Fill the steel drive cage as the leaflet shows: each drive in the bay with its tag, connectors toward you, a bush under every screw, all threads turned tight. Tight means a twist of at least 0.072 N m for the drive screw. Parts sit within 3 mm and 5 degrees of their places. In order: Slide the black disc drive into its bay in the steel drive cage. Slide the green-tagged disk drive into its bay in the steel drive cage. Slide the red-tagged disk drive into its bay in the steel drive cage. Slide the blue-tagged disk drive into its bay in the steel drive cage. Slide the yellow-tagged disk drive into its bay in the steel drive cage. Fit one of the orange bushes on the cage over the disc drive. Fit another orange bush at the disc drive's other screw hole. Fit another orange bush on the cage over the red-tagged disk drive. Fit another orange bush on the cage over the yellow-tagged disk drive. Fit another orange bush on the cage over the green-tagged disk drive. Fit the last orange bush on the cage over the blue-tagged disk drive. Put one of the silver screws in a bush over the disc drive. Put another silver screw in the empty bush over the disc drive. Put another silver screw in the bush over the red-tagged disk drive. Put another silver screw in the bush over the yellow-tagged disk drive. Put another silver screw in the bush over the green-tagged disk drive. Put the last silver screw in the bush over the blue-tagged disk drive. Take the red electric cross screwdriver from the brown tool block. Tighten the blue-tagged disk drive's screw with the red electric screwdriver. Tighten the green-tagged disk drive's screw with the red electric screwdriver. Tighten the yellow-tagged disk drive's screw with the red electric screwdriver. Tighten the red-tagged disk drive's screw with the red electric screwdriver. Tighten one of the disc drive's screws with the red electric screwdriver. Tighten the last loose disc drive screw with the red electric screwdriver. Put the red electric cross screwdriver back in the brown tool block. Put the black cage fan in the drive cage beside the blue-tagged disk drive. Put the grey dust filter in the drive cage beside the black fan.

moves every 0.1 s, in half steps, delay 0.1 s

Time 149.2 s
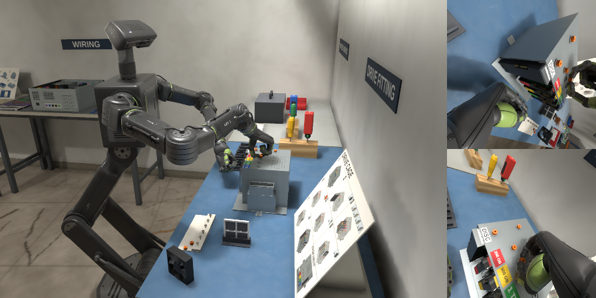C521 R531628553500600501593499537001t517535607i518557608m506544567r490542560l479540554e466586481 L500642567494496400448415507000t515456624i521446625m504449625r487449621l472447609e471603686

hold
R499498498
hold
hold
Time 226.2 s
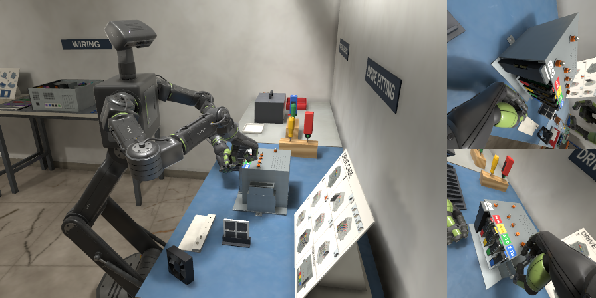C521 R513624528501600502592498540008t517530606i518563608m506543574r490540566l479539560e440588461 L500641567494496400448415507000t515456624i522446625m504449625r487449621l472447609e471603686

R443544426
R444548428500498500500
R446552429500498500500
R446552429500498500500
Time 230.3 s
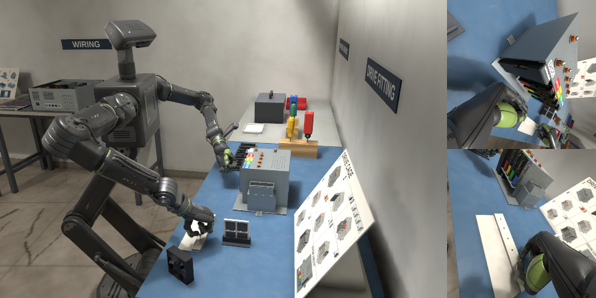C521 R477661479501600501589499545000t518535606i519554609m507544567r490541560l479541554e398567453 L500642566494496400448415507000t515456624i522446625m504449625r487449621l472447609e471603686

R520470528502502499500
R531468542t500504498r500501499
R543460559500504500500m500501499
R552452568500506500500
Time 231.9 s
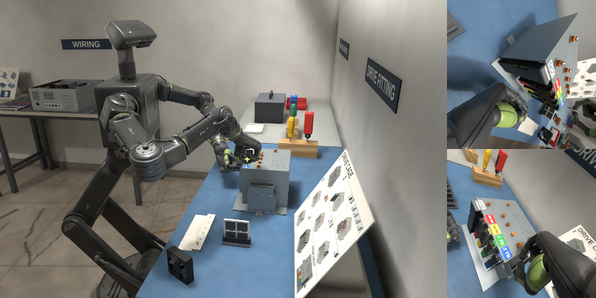C521 R519622531501600501594499534000t517535606i520554609m507545565r490542558l478541552e445591464 L500642567494496400448415507000t515456624i522446625m504449625r487449621l472447609e471603686

R547482563
R537498553499502498500
R522512533499502498500
R508518516e511504512
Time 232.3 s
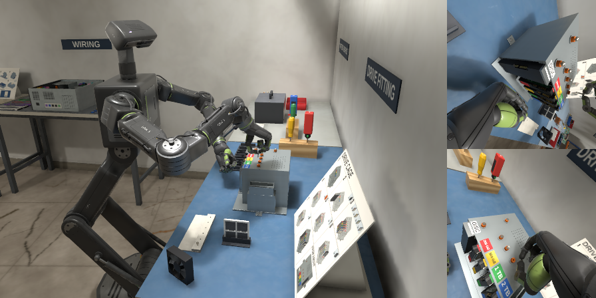C521 R529620544501600501595499531000t517535606i520554609m507545565r490542558l478541552e461592477 L500642567494496400448415507000t515456624i522446625m504449625r487449621l472447609e471603686

R502512504
R500502500
hold
hold
R498502501
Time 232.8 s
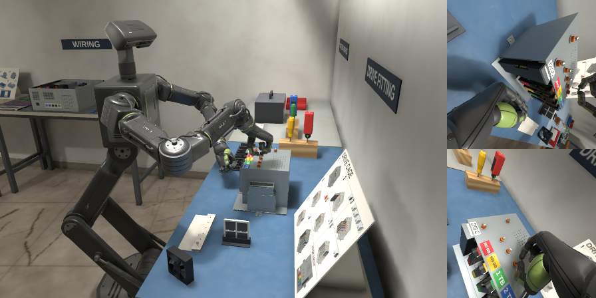C521 R530622545501600501595499531000t517535606i520554609m507545565r490542558l478541552e462592478 L500642567494496400448415507000t515456624i522446625m504449625r487449621l472447609e471603686

R497506499
R499504498
hold
R498498501
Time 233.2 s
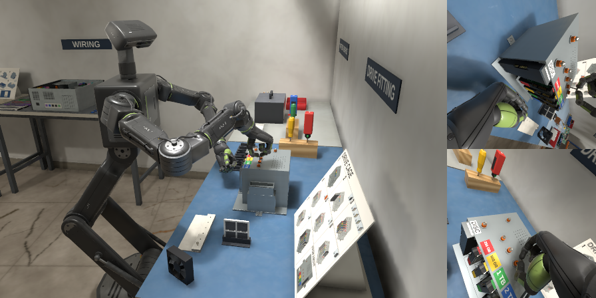C521 R530624544501600501595499531000t517535606i520554609m507545565r490542558l478541552e461593477 L500642567494496400448415507000t515456624i522446625m504449625r487449621l472447609e471603686

hold
hold
R498502501
R498504501t502504498
hold
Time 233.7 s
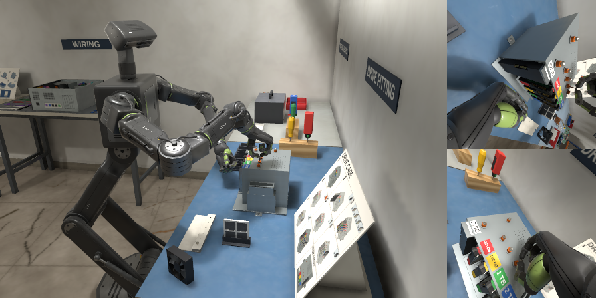C521 R530624545501600501595499531000t517535606i520554609m507545565r490542558l478541552e461593477 L500642567494496400448415507000t515456624i522446625m504449625r487449621l472447609e471603686

R496500502
hold
R498498501
R498498501
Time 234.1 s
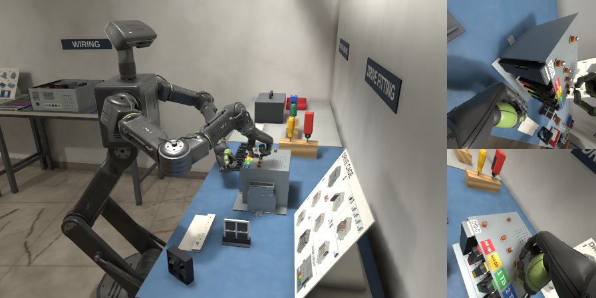C521 R530625545501600501595499531000t519535606i520554608m507545565r490542558l478541552e461594477 L500642567494496400448415507000t515456624i522446625m504449625r487449621l472447609e471603686

R498506501
R498512501t500503499i500497498
R498510501t500501500i500499500 Li499503500
Rt500499500i500501500
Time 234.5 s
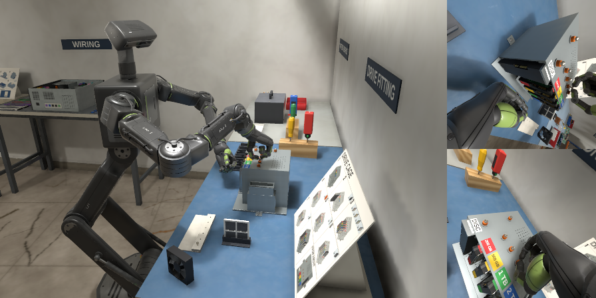C521 R530626545501600501595499531000t519535606i519554608m507545565r490542558l478541552e461594477 L500642567494496400448415507000t515456624i522446625m504449625r487449621l472447609e471603686

Rt500497500i500504500
Rt500494500i500506500
Rt499497500i499507500m500499504r500500502l500500502
Rt499500500m500499507l501498505
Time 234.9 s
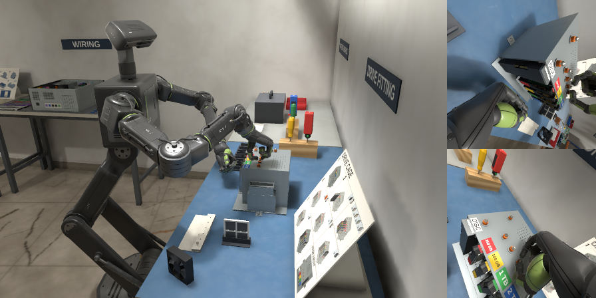C521 R530627545501600501595499531006t519530606i519558608m507545565r490542558l478541552e461595477 L500642567494496400448415507000t515456624i521446626m504449625r487449621l472447609e471603686

Rm500499507r500498506
R497494499t499500500i499502499m500500505l500500503
R496480497r500499505l500500502
R491466491m500500502r500500502l500500502
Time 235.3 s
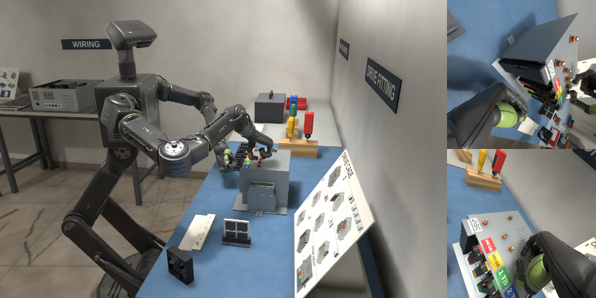C521 R530626545501600501595499531006t518531606i518563608m507543573r490540564l478540557e461594477 L500642567494496400448415507000t515456624i521446626m504449625r487449621l472447609e471603686

R475464470r500500502
R457470446500498500500
R444488428501496502500l501499501
R440508421501494502500
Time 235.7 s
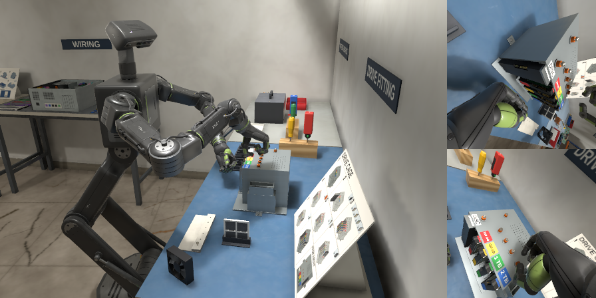C521 R524620536501600501595499532007t517531606i518563608m507543574r490540566l478540559e456591472 L500642567494496400448415507000t515456624i521446626m504449625r487449621l472447609e471603686

R440528421500494500500
R442540425500494500500
R442546425
R443546426500496500500
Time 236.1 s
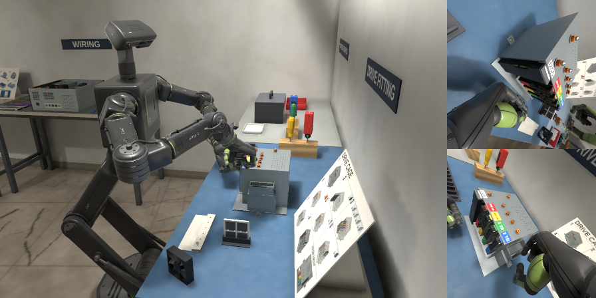C521 R511627519501600501593499536007t517531606i518563608m507543574r490540566l479539560e435589459 L500642566494496400448415507000t515456624i521446626m504449625r487449621l472447609e471603686

R442546429500494500500
R441548427
R443548426500496500500
R443546426500494500500
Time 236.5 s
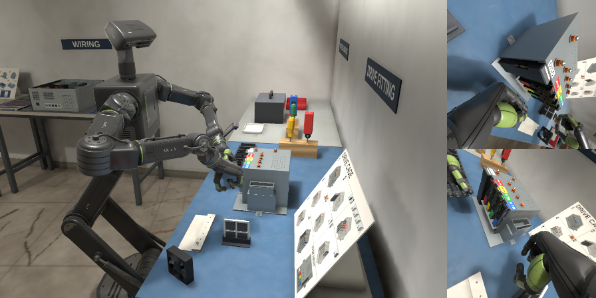C521 R498638503501600501592499539007t517531606i518563608m507543574r490540566l479539560e415581453 L500642566494496400448415507000t515456624i521446626m504449625r487449621l472447609e471603686

R444546428
R444546428500496500500
R441546427500494500500
R441546427 Li500502499
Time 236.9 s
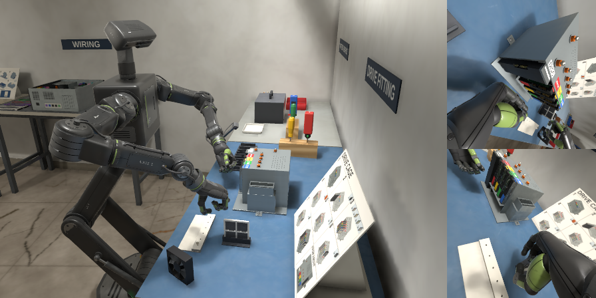C521 R484650485501600502590499543007t517531606i518563608m507543574r490540566l479539560e399567453 L500642566494496400448415507000t515456624i521446626m504449625r487449621l472447609e471603686

R446542433498496501500e475488504
R453538441498496501500 Lt499497499
R467526459
R476518472498496501500
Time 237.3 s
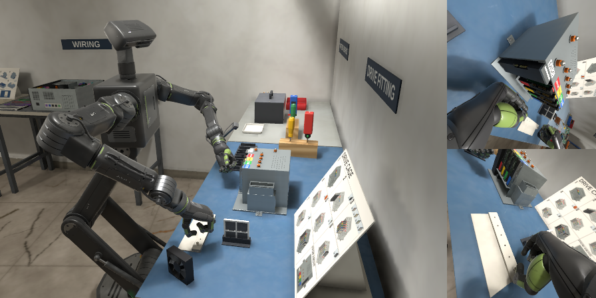C521 R475658473501600502590499544007t517531606i518563608m507543574r490540566l479539560e395566454 L500642566494496400448415507000t515456624i521446626m504449625r487449621l472447609e471603686

R486506487 Lt500497499
R495500498
R499498503500500500500 Li500503499
hold
hold
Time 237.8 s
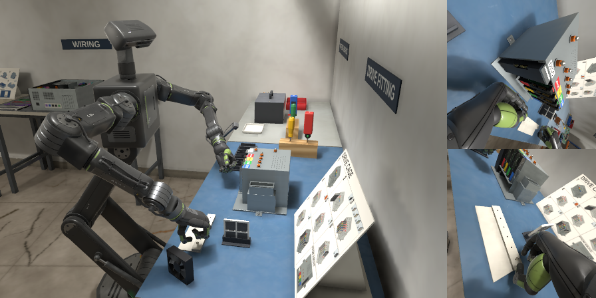C521 R473659470500600502589499545007t517531606i518563608m507543574r490540566l479539560e394566454 L500642567494496400448415507000t515456624i521446626m504449625r487449621l472447609e471603686

R505504509
R509512513
R506516511
R501516506
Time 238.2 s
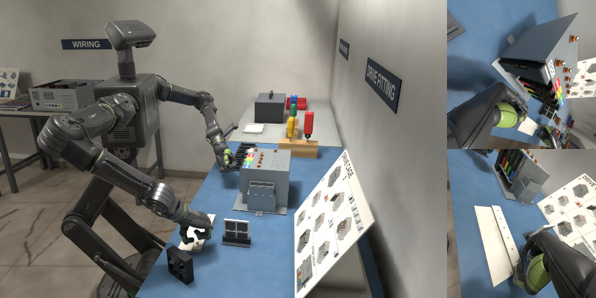C521 R475661472500600502589499546007t517531606i518563608m507543574r490540566l479539560e396567453 L500642567494496400448415507000t515456624i521446626m504449625r487449621l472447609e471603686

hold
R498500501
hold
Rt500505500i500495500
hold
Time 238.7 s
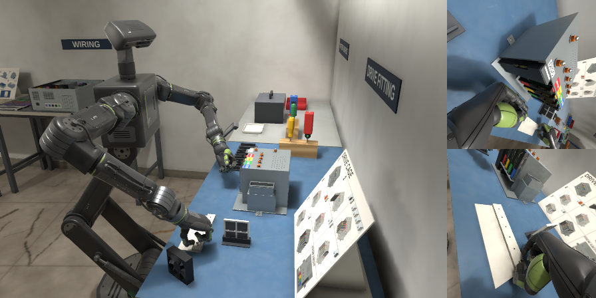C521 R475664472500600502589499545007t517531606i518563608m507543574r490540566l479539560e397568453 L500642566494496400448415507000t515456624i521446626m504449625r487449621l472447609e471603686

hold
Ri500495500
Rt500501500
Rt500496500i500495500
